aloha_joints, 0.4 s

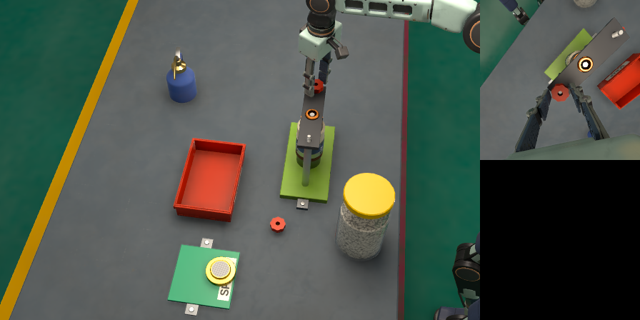R joints 26 46 28 56 -20 83 -159, 637 -136 240, 0 0 -100, 40 92 0, 47. Torso joints 439. Camera 444 967 1416, 21 -56 -80, -95 -30 -4
[0.452, 0.798, 0.490, 0.972, -0.345, 1.447, -2.779, 0.34, 0.439]

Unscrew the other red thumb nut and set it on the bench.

[0.394, 0.783, 0.356, 0.966, -0.240, 1.436, -2.122, 0.34, 0.439]
